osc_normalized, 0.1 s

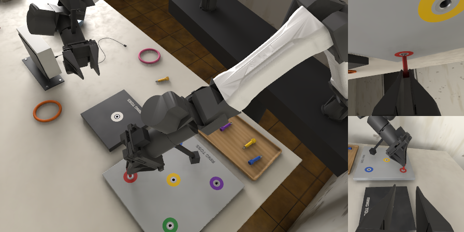R 613 -62 967, 8 93 -36, 99 -5 10, 36. L 624 164 853, 78 -22 -59, 29 96 3, 11. Camera 687 411 1406, -34 -48 -81, -85 53 4

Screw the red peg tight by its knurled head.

[0.000, 0.000, 0.000, 0.000, 0.000, 0.000, 0.05, 0.003, 0.005, 0.000, -0.001, 0.003, -0.234, 0.84]
